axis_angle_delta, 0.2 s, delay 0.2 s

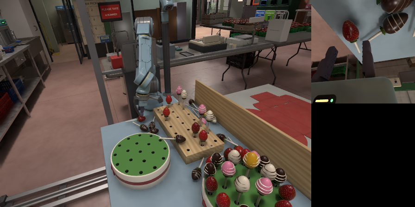R 404 -160 69, -2 -17 -99, 100 -8 0, 50. Base. Camera 1153 -314 556, -83 26 -50, 34 94 -7

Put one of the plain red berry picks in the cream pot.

position: 0.0 -0.2 -0.5; rotation: -0.11 -0.32 -0.94 0.9
base: 0.0 0.0 0.0
